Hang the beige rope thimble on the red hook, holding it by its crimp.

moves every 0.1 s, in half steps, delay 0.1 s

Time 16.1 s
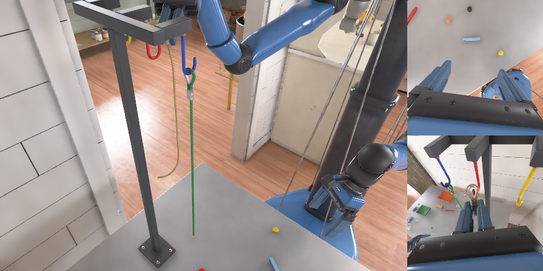C540 R481556391481548414402500521014e529596459 L585674363464592485493513599094e669647413

hold
hold
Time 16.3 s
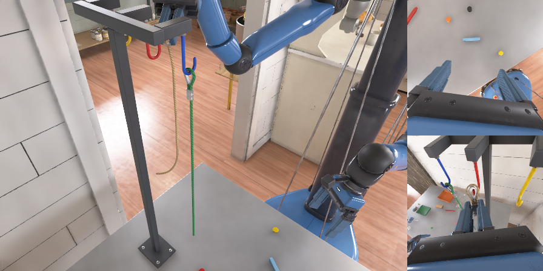C540 R481556391481548414402500521014e529596459 L585674363464592485493513599094e669647413

hold
hold
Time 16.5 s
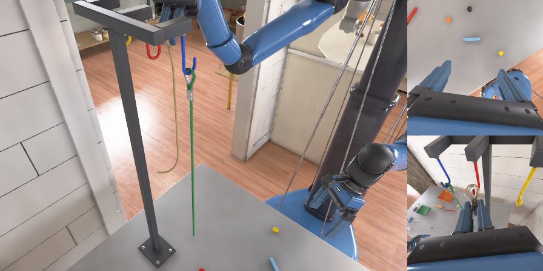C540 R481556391481548414402500521014e529596459 L585674363464592485493513599094e669647413

hold
hold
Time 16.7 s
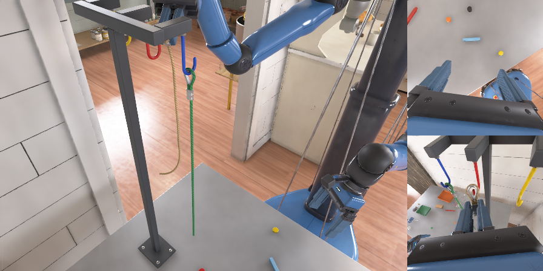C540 R481556391481548414402500521014e529596459 L585674363464592485493513599094e669647413

hold
hold
